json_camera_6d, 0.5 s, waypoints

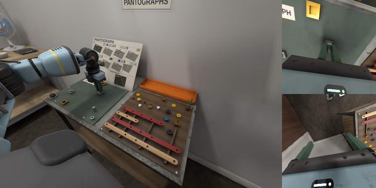R 302 142 121, 0 78 63, -83 -36 44, 110. L -257 -27 643, 0 78 62, 87 30 -38, 15. Base. Head 34 39. Camera 414, 0 -78 -63
{"right": {"position": [0.302, 0.142, 0.121], "rotation": [-0.565, 0.520, -0.641, -0.825, -0.356, 0.439], "gripper": 0.110}, "left": {"position": [-0.257, -0.027, 0.643], "rotation": [0.485, -0.548, 0.682, 0.875, 0.300, -0.381], "gripper": 0.015}, "base": [0.000, 0.000, 0.000], "head": [0.600, 0.681]}

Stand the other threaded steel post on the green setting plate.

{"right": {"position": [0.302, 0.142, 0.121], "rotation": [-0.565, 0.520, -0.641, -0.825, -0.356, 0.439], "gripper": 0.110}, "left": {"position": [-0.257, -0.021, 0.648], "rotation": [0.485, -0.548, 0.682, 0.875, 0.300, -0.381], "gripper": 0.000}, "base": [0.000, 0.000, 0.000], "head": [0.600, 0.681]}
